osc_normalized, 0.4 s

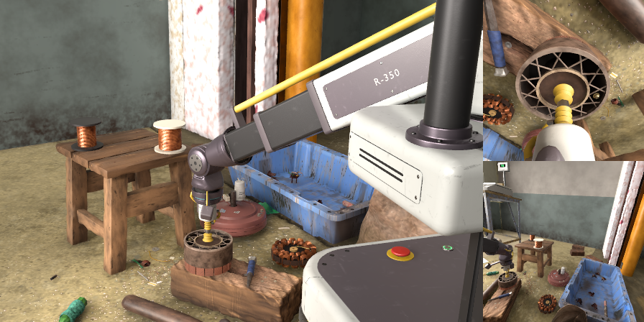R 559 324 150, 0 0 -100, 0 100 0, 40. Camera -623 593 737, 91 -27 -31, -28 -96 1

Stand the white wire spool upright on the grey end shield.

[0.100, 0.011, 0.420, 0.000, 0.000, 0.000, -1.00]
